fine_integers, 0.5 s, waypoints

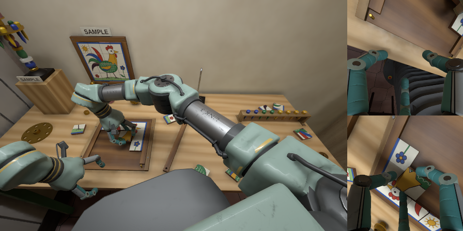R 514 33 51, -13 -32 -94, 35 87 -35, 49, tips 0 -27 144, 33 13 146, -33 14 146. L 368 177 64, 16 -23 -96, 54 -79 28, 77, tips 0 46 147, 40 -23 146, -40 -23 147. Base. Head -21 47. Camera 100 -26 573, 63 -25 -73, -36 -93 0
51350,3284,5121,-5801,-29688,5287,4910,0,-2673,14387,3254,1281,14564,-3330,1356,14578,36779,17660,6436,27395,8505,1216,7685,0,4643,14700,4030,-2312,14638,-4005,-2339,14664,0,0,0,-3675,8196

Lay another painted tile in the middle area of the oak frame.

51412,3584,3411,-5971,-29748,5203,3545,0,-2773,14387,1857,1090,14264,-1931,1156,14278,36782,17644,6436,27392,8498,1214,7710,0,4662,14701,4074,-2356,14641,-3956,-2318,14662,-16,6,-1,-3671,8197
